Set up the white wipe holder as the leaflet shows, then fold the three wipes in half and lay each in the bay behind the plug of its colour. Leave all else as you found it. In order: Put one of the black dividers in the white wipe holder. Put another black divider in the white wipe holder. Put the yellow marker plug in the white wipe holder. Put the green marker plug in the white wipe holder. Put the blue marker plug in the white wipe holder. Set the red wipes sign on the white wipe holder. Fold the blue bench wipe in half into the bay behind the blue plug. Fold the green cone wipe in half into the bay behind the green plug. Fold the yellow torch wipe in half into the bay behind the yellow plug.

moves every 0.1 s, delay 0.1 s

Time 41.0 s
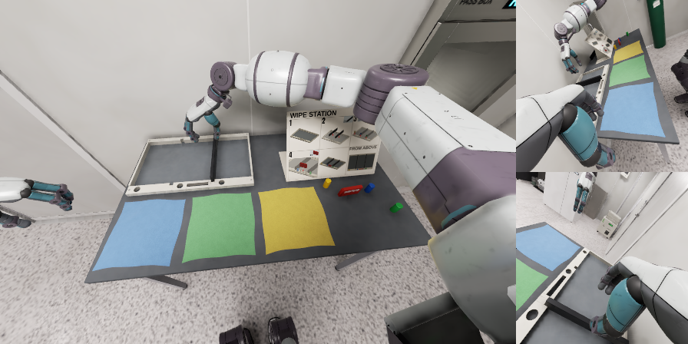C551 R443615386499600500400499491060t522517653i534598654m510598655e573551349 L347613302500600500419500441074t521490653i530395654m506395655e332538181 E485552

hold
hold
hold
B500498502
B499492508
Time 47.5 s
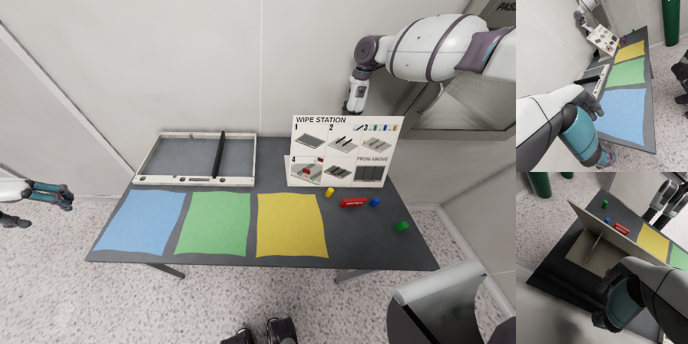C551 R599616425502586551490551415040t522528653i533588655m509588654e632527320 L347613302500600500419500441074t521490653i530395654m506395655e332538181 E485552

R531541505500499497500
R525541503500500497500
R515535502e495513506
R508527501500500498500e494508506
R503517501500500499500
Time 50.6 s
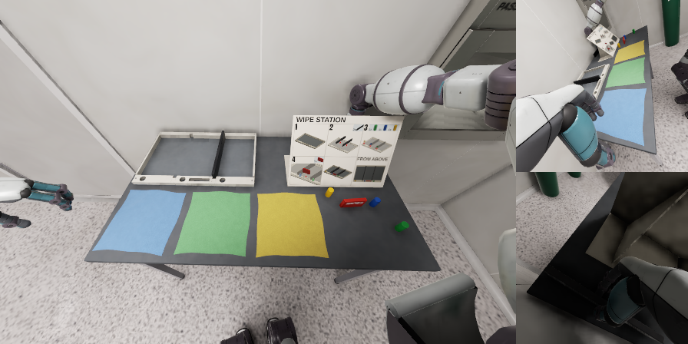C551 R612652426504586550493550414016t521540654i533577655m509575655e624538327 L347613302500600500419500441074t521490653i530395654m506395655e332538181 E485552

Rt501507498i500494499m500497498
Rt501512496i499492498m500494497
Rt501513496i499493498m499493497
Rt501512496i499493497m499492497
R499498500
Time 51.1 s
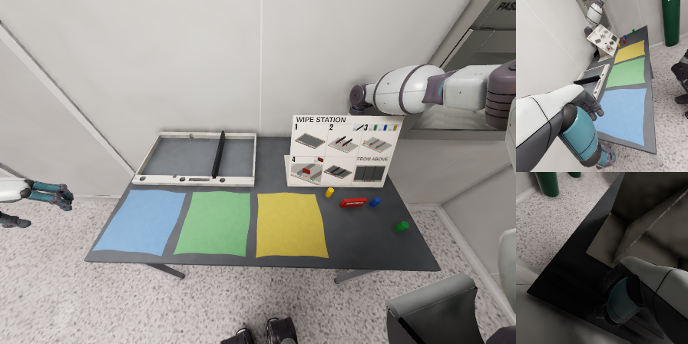C551 R612652426504586550493550414010t521544652i533574655m509574654e624538327 L347613302500600500419500441074t521490653i530395654m506395655e332538181 E485552

R499491500i499493498e505500496
R499482500e509500493
R498472499e513499489
R495462499
R491454499
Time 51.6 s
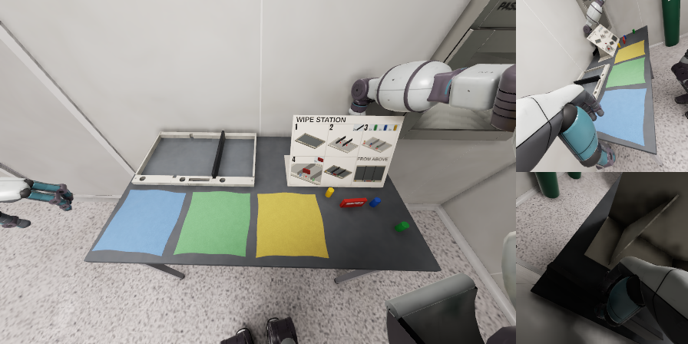C551 R611642426504586550493550414009t521544652i533574655m509574654e629536323 L347613302500600500419500441074t521490653i530395654m506395655e332538181 E485552

R486449499501500501500
R481449498e506480494
R478450498e502479496
R474451498e499479498
R472454497500499501500e498482500
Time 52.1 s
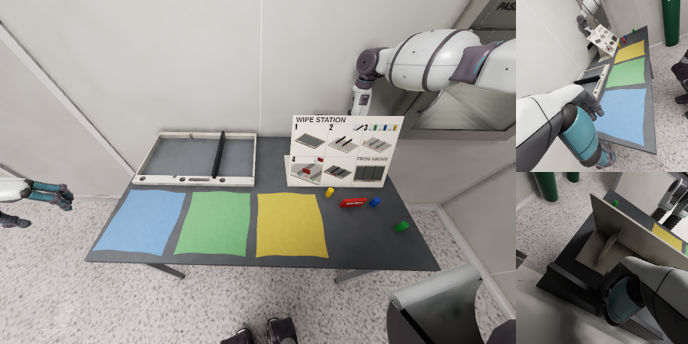C551 R601615425504586551493552415009t521544652i533574655m509574654e632526320 L347613302500600500419500441074t521490653i530395654m506395655e332538181 E485552

R469456497e496483501
R467457497500501501500e493484504
R464458497e490483506
R462461496499501501500e488483507
R459462496499501501500e486483508
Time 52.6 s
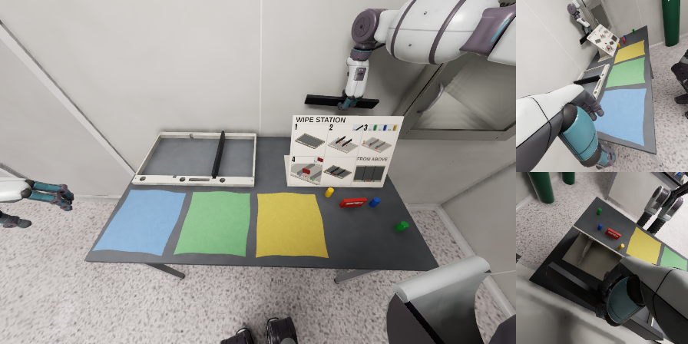C551 R584591423503586552492552415009t521544652i533574655m509574654e628516321 L347613302500600500419500441074t521490653i530395654m506395655e332538181 E485552

R458465495499502501500e484484509
R455468494499503501500e481484511
R453472494498504500500e478486512
R450478493498506500500e474487515
R448482493497507500500e471486515
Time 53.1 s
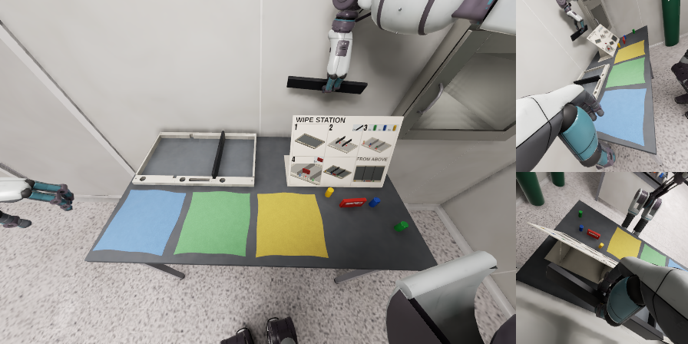C551 R560574420506587549487549414009t521544652i533574655m509574654e617508328 L347613302500600500419500441074t521490653i530395654m506395655e332538181 E485552

R447487492496508500500e468488516
R446493492496509500500e466494518
R446500492496511500500e466497517
R445503492495512501500t501510497i499492497e463495516
R446509491495513501500e464500516
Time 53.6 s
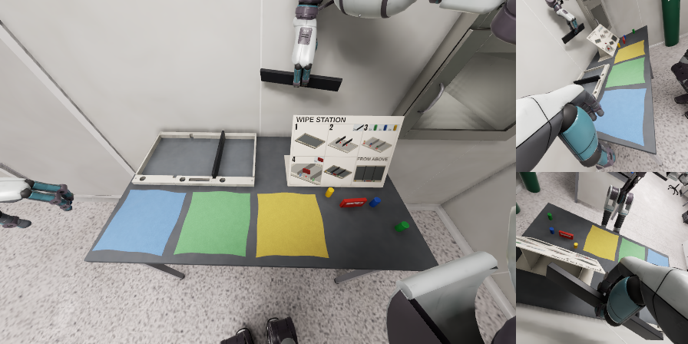C551 R531570415515590541472544415009t521544652i533574655m509574654e598504337 L347613302500600500419500441074t521490653i530395654m506395655e332538181 E485552

R447512491495513501500e464505516
R447511492495513502500e465503513
R448516492495514502500e467509512
R448514493497514503500e470510511
R448513493497514504500e471508509
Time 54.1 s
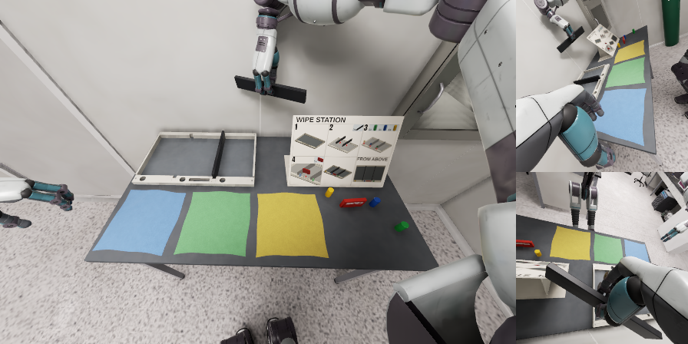C551 R502577409522594527449535421009t521543652i534573654m509573654e579507344 L347613302500600500419500441074t521490653i530395654m506395655e332538181 E485552

R449515492497514503500e470508508
R448513493498514503500e470508507
R448513494499514504500e471507506
R448517494499514504500e472510505
R449518495499515504500e473511504
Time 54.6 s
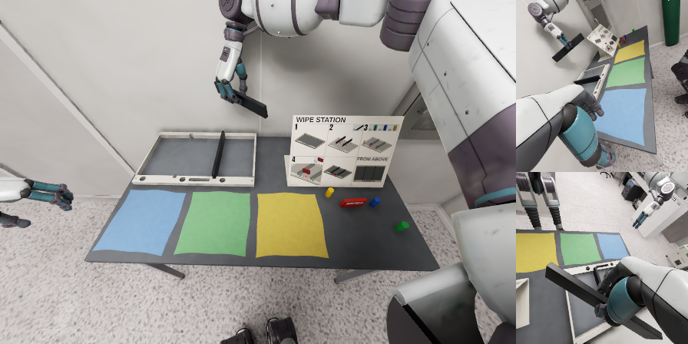C551 R473584404524596517428529436009t521543652i534573654m509573654e561511348 L347613302500600500419500441074t521490653i530395654m506395655e332538181 E485552

R450519495499515504500e472509503
R451522496499514505500e473512503
R452524496499514505500e473515503
R453526497499514504500e473517501
R454527497500514504500e473517501
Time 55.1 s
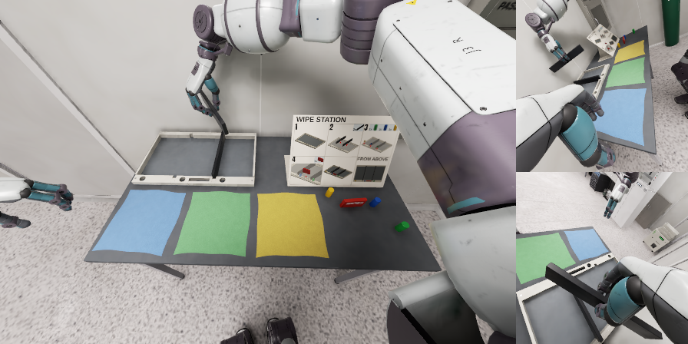C551 R446596401521598507412522458009t521543652i534573654m509573654e544518349 L347613302500600500419500441074t521490653i530395654m506395655e332538181 E485552

R456531497500514505500e474518501
R457533497499513505500e474520499
R458532498499513505500e473522498
R459536498499513505500e474524497
R461537498500512505500e475525496
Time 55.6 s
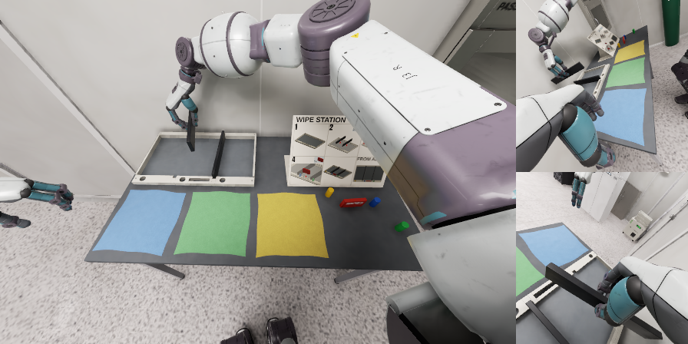C551 R424611399516599499403515479009t521543652i534573654m509573654e531528349 L347613302500600500419500441074t521490653i530395654m506395655e332538181 E485552

R463539498500512505500e476526495
R468539500500511505500e477526494
R475541499500509504500
R485534500
R494527501502502501500
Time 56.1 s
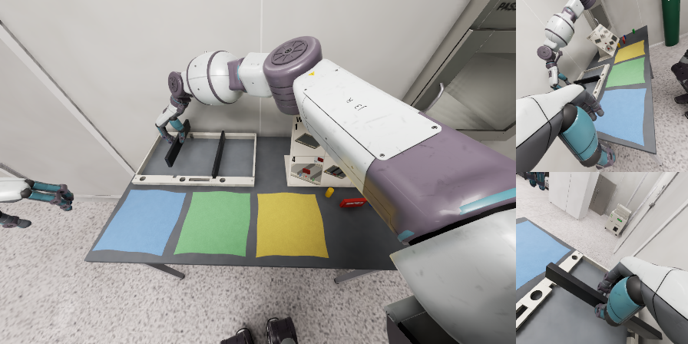C551 R403634397507600494400507500009t521543652i534573654m509573654e515545345 L347613302500600500419500441074t521490653i530395654m506395655e332538181 E485552

R500517502
R502509501
R501502501
hold
hold
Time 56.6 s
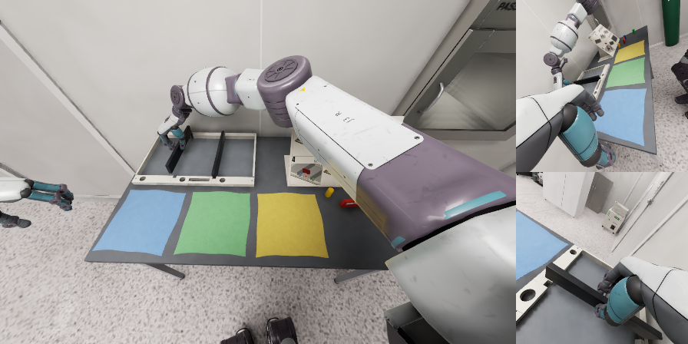C551 R402640398507600495400507502009t521543652i534573654m509573654e514548345 L347613302500600500419500441074t521490653i530395654m506395655e332538181 E485552

R501502499500499498500
R501504499500498496500
R500506499
R500506499
R502506500499500500500
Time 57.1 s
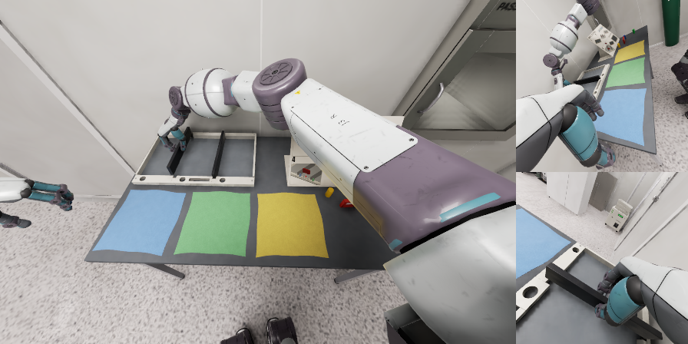C551 R403643397510599495401510500009t521543652i534573654m509573654e512550344 L347613302500600500419500441074t521490653i530395654m506395655e332538181 E485552

R502505501
R501505502
R500505503t502510497m500492496
R500505504
R500506503
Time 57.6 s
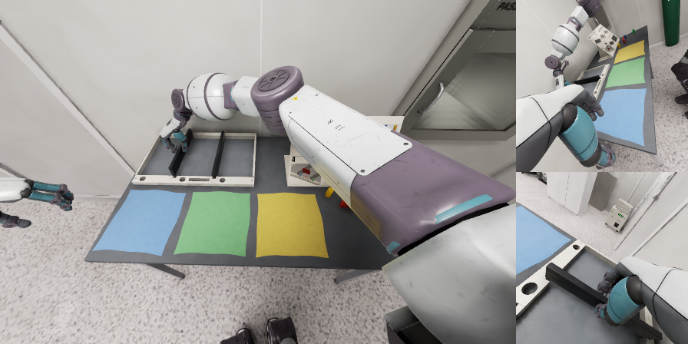C551 R403646398510599494400510499010t522543652i534573654m509573654e510553343 L347613302500600500419500441074t521490653i530395654m506395655e332538181 E485552

R500506502501500500500e500509499
R499506502502500500500e501510499
R500507501503500499500e503506500
R501506500503500500500e506503502
R502506499503500500500
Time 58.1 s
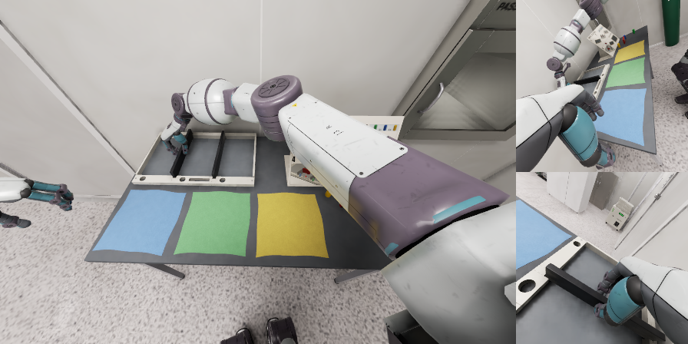C551 R403649398510599498401510499009t523543652i534573654m509572654e511557343 L347613302500600500419500441074t521490653i530395654m506395655e332538181 E485552

R501504500
R501504500
R501504500501500500500
R501503500
hold
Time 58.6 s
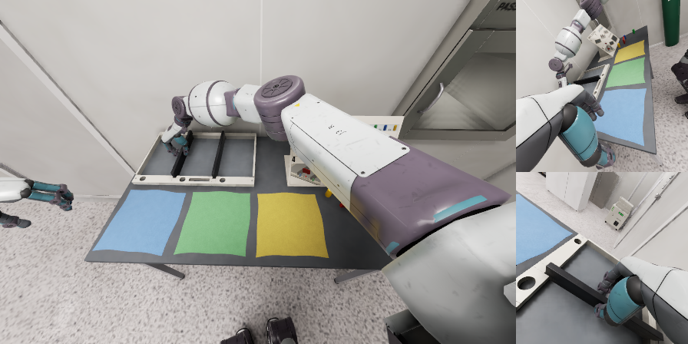C551 R403650398510599500401510500009t523543652i534573654m509572654e512557343 L347613302500600500419500441074t521490653i530395654m506395655e332538181 E485552

hold
Rt500508498i499495498m499495498
R501502500t500503499i500498499m500498499
R501501500t500499500i500501500m500501500
R501499500
R501494500t500499500i500501500m500501500
R500489500t500499500i500501500
R500481500t500497500i500503500m500503500
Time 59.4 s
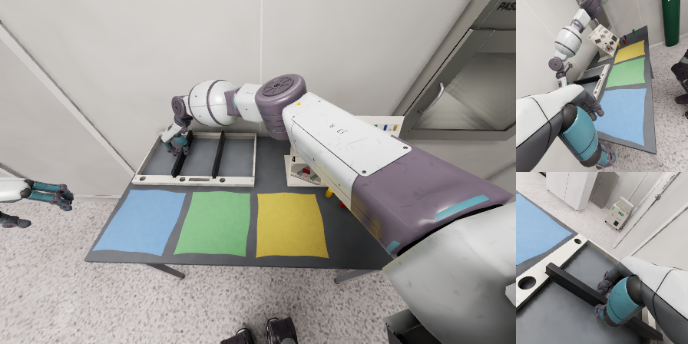C551 R403649398510599500401510500014t522541653i534575654m509575654e514555343 L347613302500600500419500441074t521490653i530395654m506395655e332538181 E485552

R501476499t500492500i500507500m500508500
R510476496t500489500i500510500m500511500
R522481492t499488500i500511500m500512500e531477512
R536485489499500501500t499493500e546474513
R547489486t499496501e556475512
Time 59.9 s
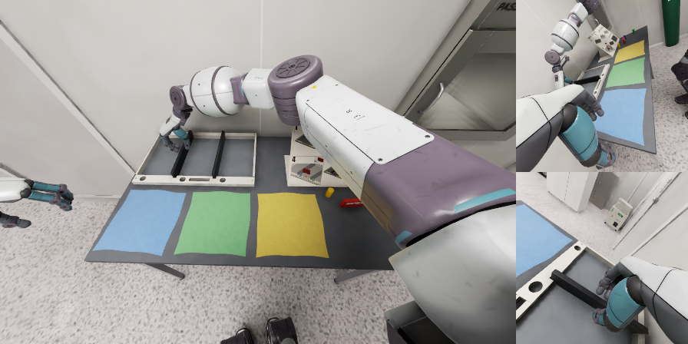C551 R410638396510599501401510500037t522529653i534586654m509587654e528544348 L347613302500600500419500441074t521490653i530395654m506395655e332538181 E485552

R553493484499499501500e559480510
R553496482e559484506
R552497483499499501500e557486502
R552497483e555488499
R552498482499498501500e554490496
